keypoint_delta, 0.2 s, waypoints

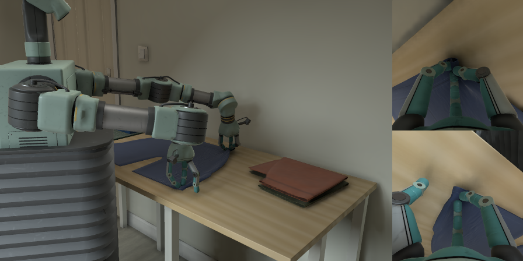R -42 502 1133, 4 100 -3, -73 5 68, 45, tips 0 -68 146, 10 6 146, -11 6 146. L 163 501 1520, 15 94 30, 74 9 -67, 7, tips 0 -2 139, 11 -12 148, -8 -14 147. Base. Camera 519, 0 27 96, 100 -1 0

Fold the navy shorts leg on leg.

R499489504495500504502499498t500500500i500500500m500500500 L500502500503501498496500504t500487490i498506499m499508500 B500500500
